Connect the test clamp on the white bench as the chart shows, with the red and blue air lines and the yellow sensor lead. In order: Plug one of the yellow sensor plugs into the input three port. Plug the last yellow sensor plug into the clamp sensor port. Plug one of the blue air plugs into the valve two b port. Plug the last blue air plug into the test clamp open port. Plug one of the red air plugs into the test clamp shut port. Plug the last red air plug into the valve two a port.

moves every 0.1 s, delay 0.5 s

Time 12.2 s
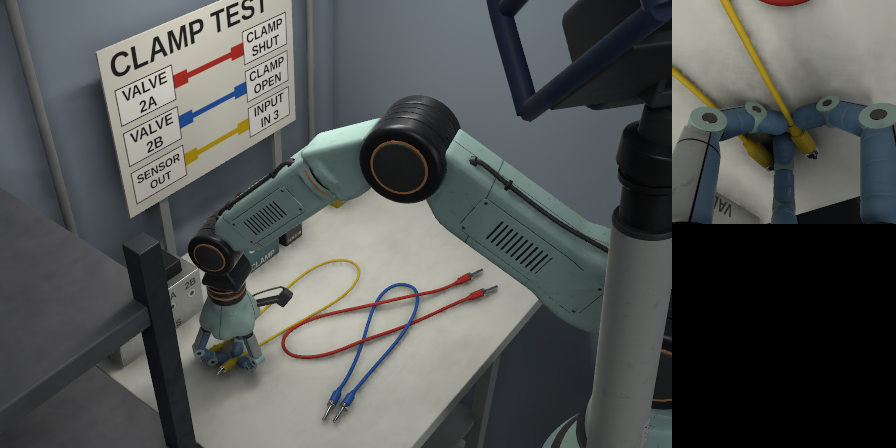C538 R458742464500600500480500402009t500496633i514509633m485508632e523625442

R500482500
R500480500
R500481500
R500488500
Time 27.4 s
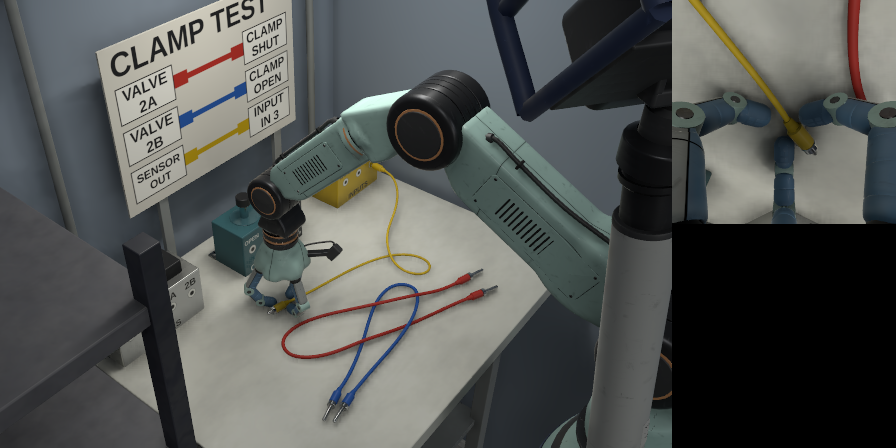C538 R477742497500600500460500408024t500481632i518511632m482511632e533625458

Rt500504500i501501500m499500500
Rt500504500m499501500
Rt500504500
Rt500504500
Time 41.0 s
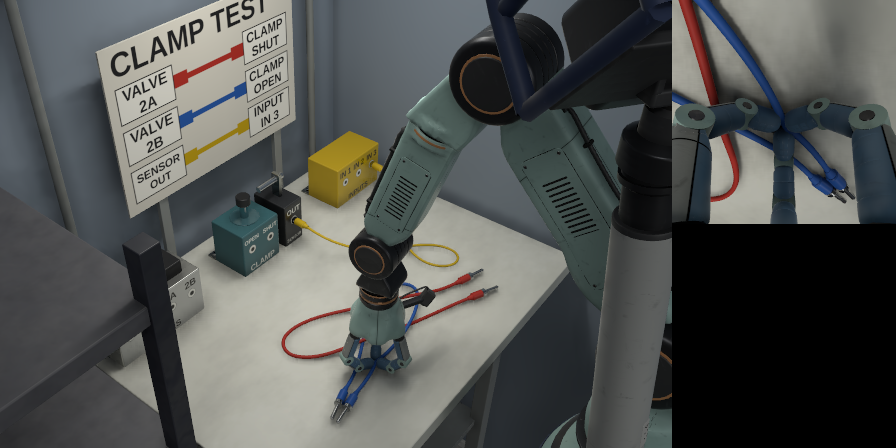C538 R516742462499600500494500400007t500488631i509504632m490506631e548600445

R514499494500485500500t500503498i494497496m506497496
R509503496500490499500i495498497m505497497
R505505497500495499500t500503499
R503504499m504498498
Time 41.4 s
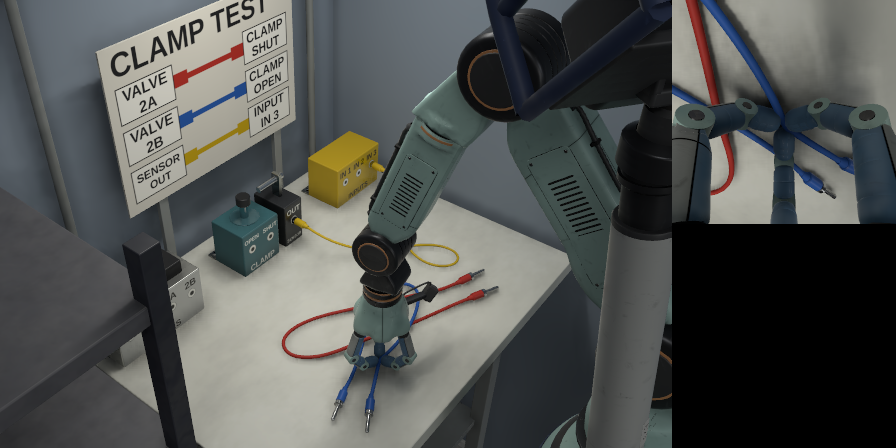C538 R519739461500600501504501400007t500488632i509505632m490506632e551597443

Rt500502499i495498498
Ri496498498
Rm503498498
Rt500501499i497499498m503499498
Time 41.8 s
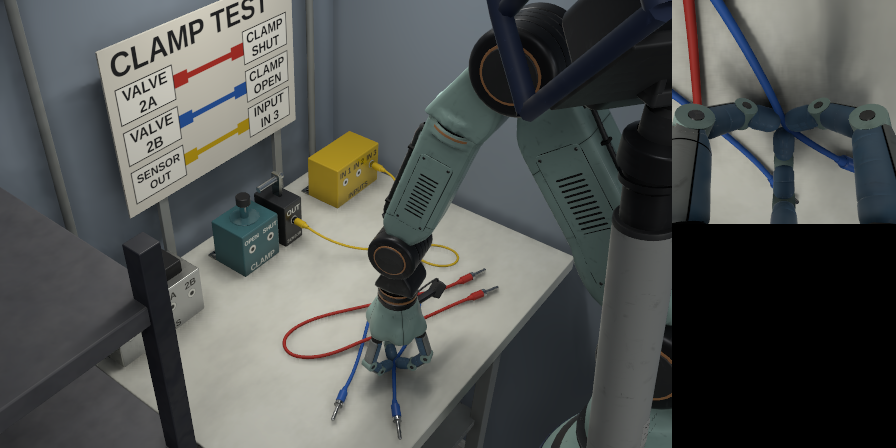C538 R523739459501600501520501402007t500488632i510505632m490506632e552596442

Rt500500499i498500499m501500499
Rt500496500i503503499m497502499
Rt500491501i508506500m492505500
Rt500490501i509506500m491506500
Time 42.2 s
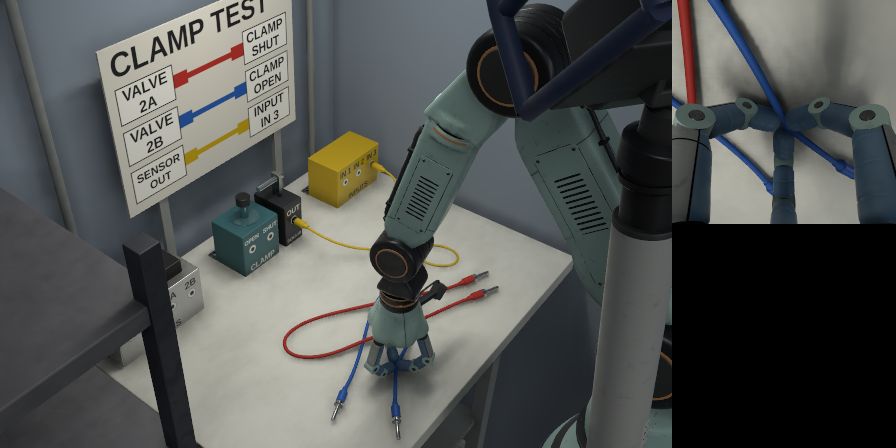C538 R524740459501600501520501402007t500488632i510505633m490506633e552597443

hold
hold
hold
hold
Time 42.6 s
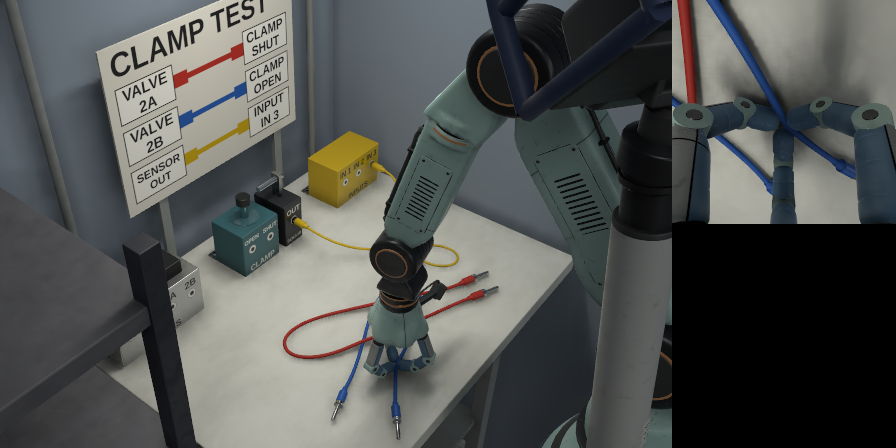C538 R524740459501600501520501402015t500484632i513507632m487507632e552597443

R500499500
R500496500
R500492500
R500489500
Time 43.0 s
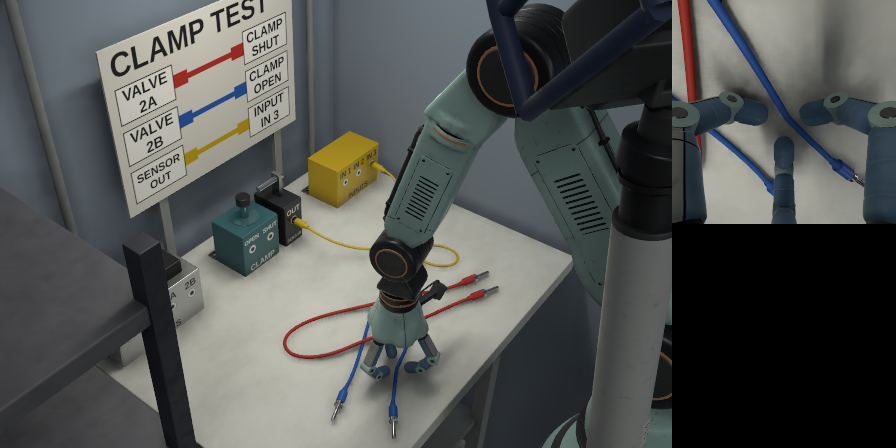C538 R524740459501600501520501402030t500477633i520511633m480512632e552597443

R500485500
R500482499
R500486500
hold
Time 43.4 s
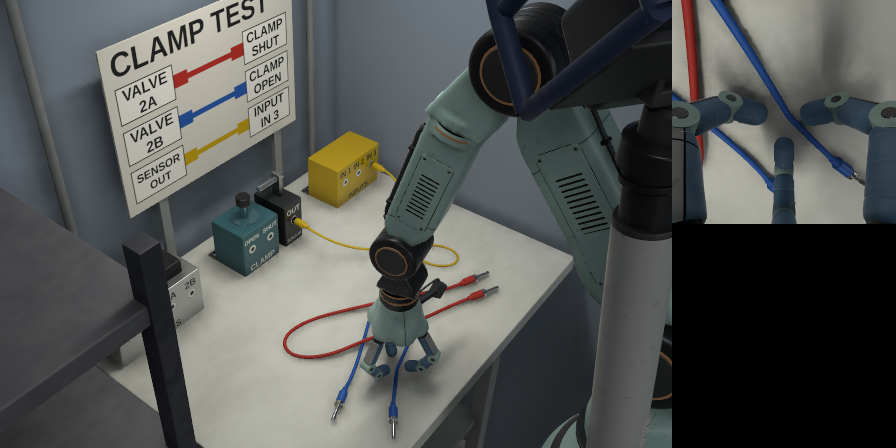C538 R524738459501600501520501402030t500477633i520511633m480512632e553595442

hold
hold
hold
R501501492500496500500t500502499i499499499m501499499
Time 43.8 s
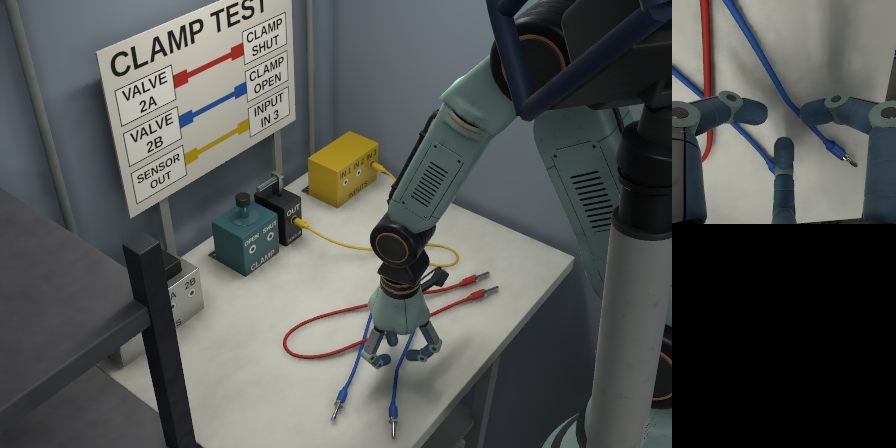C538 R524731459500600501520501402030t500477633i520511633m480512632e558592438

R501503484499492501500t500505498i495497498m505497498
R501504479499490501500t500502499i497499499m502499499
R502504479500489500500t500504498i494497497m506497497
R502503483500491500500t500499501i501501501m499501501
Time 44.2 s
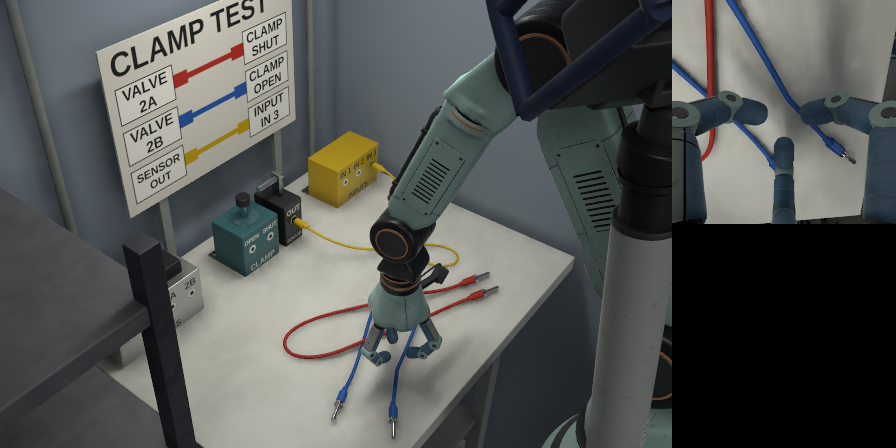C538 R524731459501600501520501402030t500477633i520511633m480512632e558592438

R501502489499494500500
R500501495
hold
hold
